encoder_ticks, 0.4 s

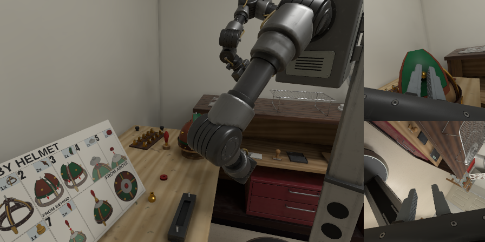R joints 111 -1 -131 112 -73 43 20, 344 -195 341, -49 -50 -71, -8 -79 61, 29. L joints 18 43 -102 101 71 16 -167, 393 175 200, 81 -56 20, -45 -80 -39, 12. Torso joints 914. Base. Camera -80 914 524, 59 -74 -33, -78 -63 1
3313,2038,563,3319,1220,2543,2270,29,2255,2541,883,3196,2852,2234,146,12,914,0,0,2048

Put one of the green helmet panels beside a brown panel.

3313,2037,563,3319,1220,2543,2271,29,2249,2462,903,3118,2838,2222,145,0,914,0,0,2048
